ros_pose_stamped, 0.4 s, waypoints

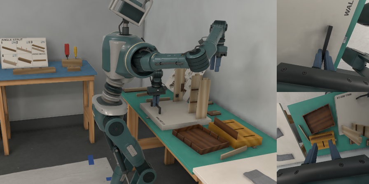R 399 -329 393, 0 0 -100, 2 100 0, 33. L 259 49 67, 1 -1 -100, -100 2 -1, 8. Base. Camera -489 -1543 744, 35 88 -32, 93 -35 3
right_pose: {position: {x: 0.3993, y: -0.3295, z: 0.3932}, orientation: {x: -0.008, y: -1.000, z: 0.000, w: 0.000}}
right_gripper: {position: 0.0329}
left_pose: {position: {x: 0.2591, y: 0.0488, z: 0.0672}, orientation: {x: -0.701, y: 0.713, z: -0.006, w: 0.002}}
left_gripper: {position: 0.0079}
base: {forward: 0.0000, left: 0.0000, turn_left: 0.000}

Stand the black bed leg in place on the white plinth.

right_pose: {position: {x: 0.3997, y: -0.3297, z: 0.3929}, orientation: {x: -0.008, y: -1.000, z: 0.000, w: 0.001}}
left_pose: {position: {x: 0.2598, y: 0.0481, z: 0.0536}, orientation: {x: -0.701, y: 0.713, z: -0.007, w: 0.001}}
left_gripper: {position: 0.0003}
base: {forward: 0.0001, left: 0.0000, turn_left: 0.000}
